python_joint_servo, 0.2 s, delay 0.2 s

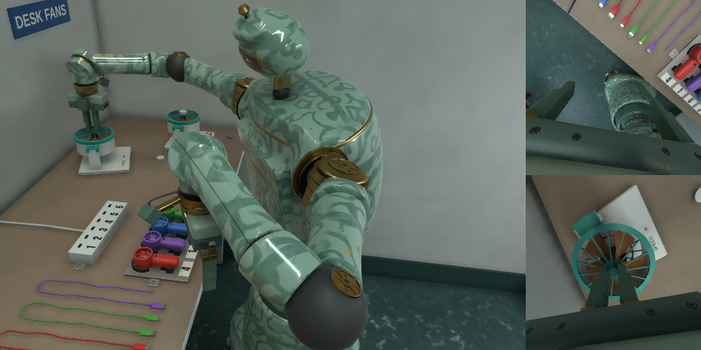R joints 113 67 -97 67 -123 111 -100, 554 -546 134, 1 0 -100, -90 43 -1, 14. L joints 115 62 -78 138 -115 125 -146, 368 235 205, 0 0 -100, 0 -100 0, 110. Torso joints 190. Base. Camera 478 758 707, -33 -79 -51, -94 35 7
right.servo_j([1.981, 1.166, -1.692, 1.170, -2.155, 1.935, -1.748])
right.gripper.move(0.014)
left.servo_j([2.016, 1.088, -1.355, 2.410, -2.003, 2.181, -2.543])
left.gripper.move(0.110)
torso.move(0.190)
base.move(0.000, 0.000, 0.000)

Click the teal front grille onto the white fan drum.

right.servo_j([1.930, 1.153, -1.685, 1.143, -2.127, 1.888, -1.739])
right.gripper.move(0.007)
left.servo_j([2.017, 1.078, -1.358, 2.401, -2.005, 2.184, -2.544])
torso.move(0.189)
